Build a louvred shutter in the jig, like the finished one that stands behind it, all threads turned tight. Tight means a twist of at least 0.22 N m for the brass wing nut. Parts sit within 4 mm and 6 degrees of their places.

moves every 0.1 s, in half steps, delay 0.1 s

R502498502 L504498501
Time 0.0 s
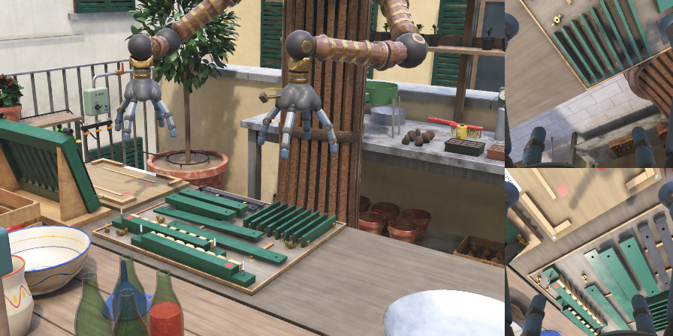C518 R408617716500600500593500464195t500390679i609500679m500609679r391500679e414552820 L533608641500600500407500536196t500610679i610500679m500390679r390500679e623545694

B502500500
B508501500
B516502500
B523503500
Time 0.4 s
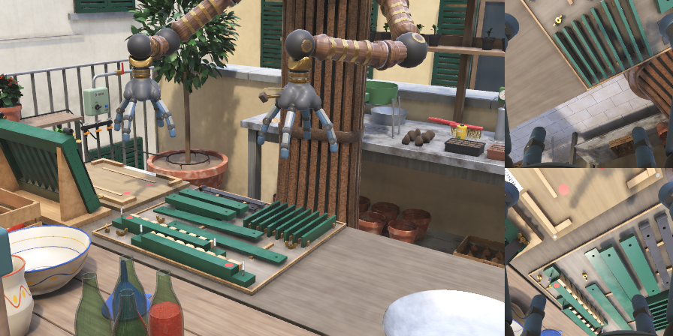C518 R407617715500600500593500464195t500390679i609500679m500609679r391500679e414552819 L533607640500600500407500536196t500610679i610500679m500390679r390500679e623545693

B529503500
B534504501
B537505501
B538505500
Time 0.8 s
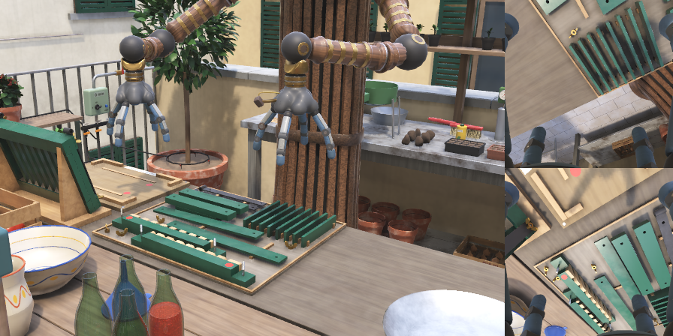C518 R404617700500600500593500464195t500390679i609500679m500609679r391500679e411552806 L529608625500600500407500536196t500610679i610500679m500390679r390500679e620545681

B538505500
B537504501
B535504501
B530503500
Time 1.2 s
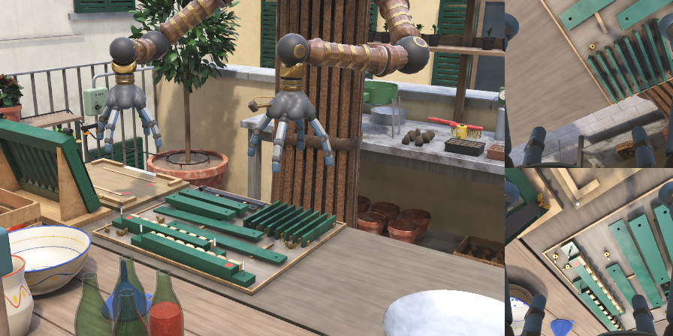C518 R400617683500600500593500464195t500390679i609500679m500609679r391500679e407552790 L526608609500600500407500536196t500610679i610500679m500390679r390500679e616545664

B525503500
B518502500
B511501500
hold
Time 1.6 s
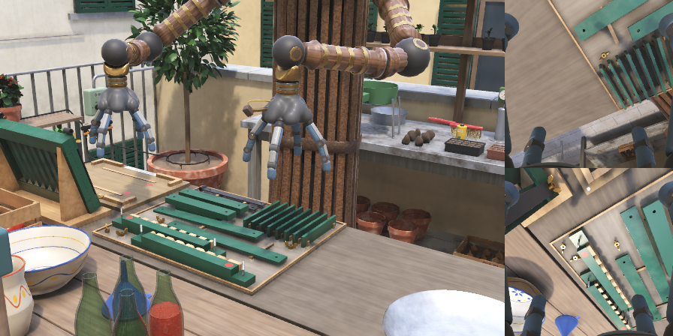C518 R397617673500600501593500464195t500390679i609500679m500609679r391500679e404552779 L523608599500600500407500536196t500610679i610500679m500390679r390500679e614545653

L503496506
R505496503
hold
hold
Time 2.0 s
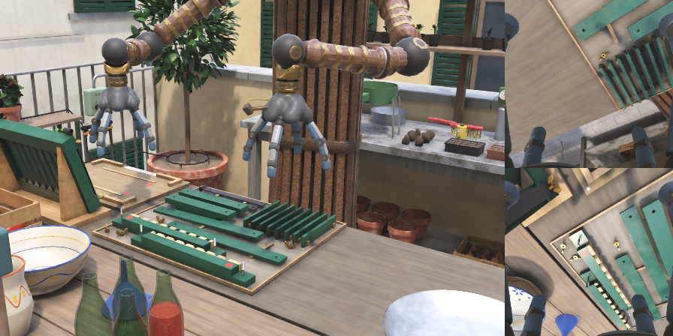C518 R397616674500600500593500464195t500390679i609500679m500609679r391500679e403552778 L523607600500600500407500536196t500610679i610500679m500390679r390500679e613545652

R509488489500504500500t500501500i499500500m500499500r501500500 L512498496
R520472481500512500500t500507500i494500500m500494500r506500500 L526492500500496500500
R534452467500520500500t500512500i488500500m500488500r512500500 L549482503500494500500
R544436454500528500500t500511500i489500500m500489500r511500500 L569474503500492500500
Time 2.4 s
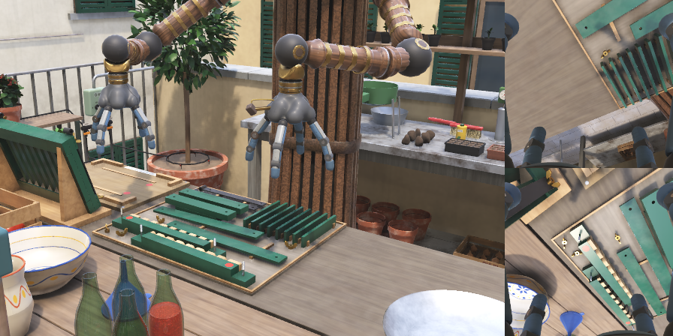C518 R399613670500600500591500458191t500395679i605500679m500605679r395500679e403552776 L526606599500600500406500535196t500610679i610500679m500390679r390500679e615545653

R549428445500532502500t500508500i489500500m500489500r511500500 L587468502500490500500e560500512
R552428440500532502500t500505500i489500500m500489500r511500500e494460424 L597466503500488500500e567498515
R552434438500534500500t500505500i489500500m500489500r511500500e477432424 L601464502500488500500e569496517
R550440439500536498500t500506500i489500500m500489500r511500500e482430426 L598464505502488500500e578476507
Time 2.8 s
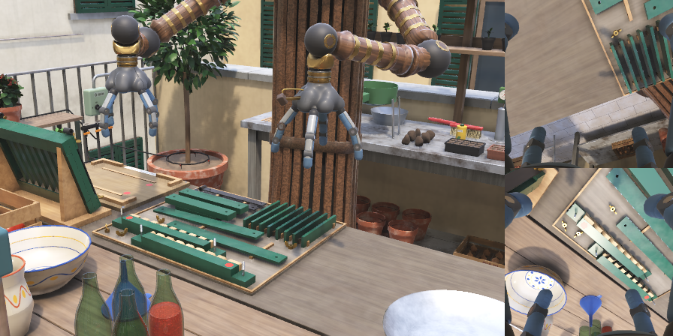C518 R410598657500600500577500437165t500406679i591500679m500591679r409500679e403547762 L545599599500600499404500527196t500610679i610500679m500390679r390500679e629547657

R550450439500536498500t500507500i489500500m500489500r511500500e499452423 L598464507502488500500e585454502
R550462439498534500500t500508500i489500500m500489500r511500500e506452425 L598464509502486500500e586452506
R552472440498534500500t500508500i489500500m500489500r511500500e514460427 L599462513502486500500e582452511
R550482441500536500500t500509500i489500500m500489500r511500500e528480427 L599462517502488500500e579452517
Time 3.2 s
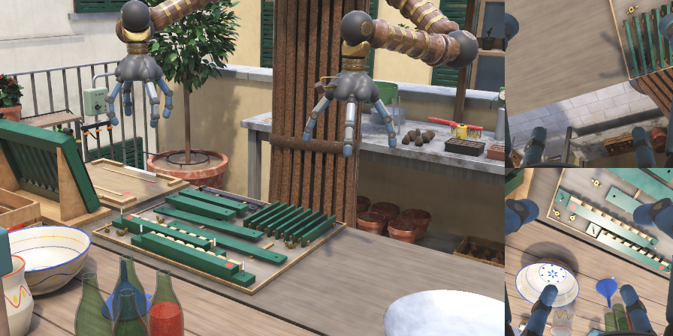C518 R420589645500600500560500420146t500413679i579500679m500579679r421500679e401534747 L564593600500600499402500519196t500610679i610500679m500390679r390500679e649540660

R552494440500536500500t500509500i489500500m500489500r511500500e539494428 L598462521502488500500e572460524
R550500441498534500500t500509500i488500500m500488500r512500500e543496431 L594462525502486500500e576452526
R546506441498534500500t500509500i488500500m500488500r512500500e544498435 L593460530502486500500e573456534
R543510446498532500500t500509500i488500500m500488500r512500500e544498441 L591458532502486498500e572452537
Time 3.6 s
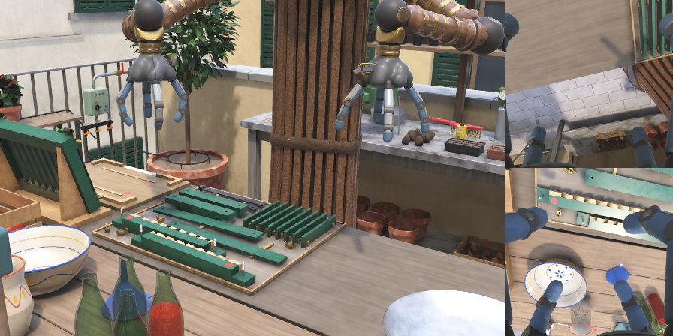C518 R432587629500600501532501405119t500426679i565500679m500565679r435500679e408531732 L588584605500600499400500507196t500610679i610500679m500390679r390500679e669531667

R533516463498522500500t500511500i488500500m500488500r512500500 L588460536502486498500e570446539
R518518481498512500500t500512500i494500500m500494500r506500500 L586458541502486500500e563460546
R503512495t500512500i495500500m500495500r505500500 L583458547502486500500e564454552
Ri498500500 L582456551502486500500e564442554
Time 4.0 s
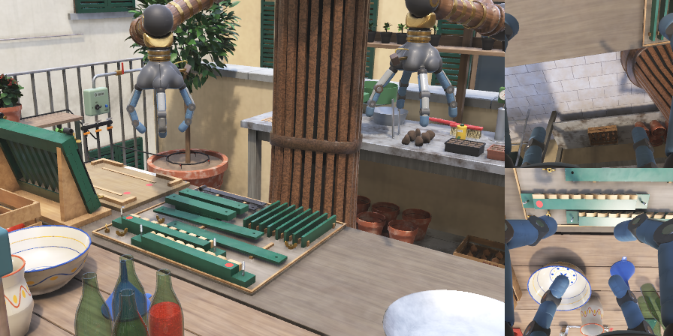C518 R439591621500600501517501402094t500439679i553500679m500553679r447500679e416532723 L608575613500600499400500497196t500610679i610500679m500390679r390500679e685522678

Rt500506498i488500497m500488497r512500497 L578456554502486500500e557456559
Rt500503500i499500500m500499500r501500500 L576456556502486500500e547476564
R500498502t500504499i496500499m500496499r504500499 L575456558502486500500e550456568
Rt500510498i490500497m500490497r510500497 L573458561502484500500e550436570
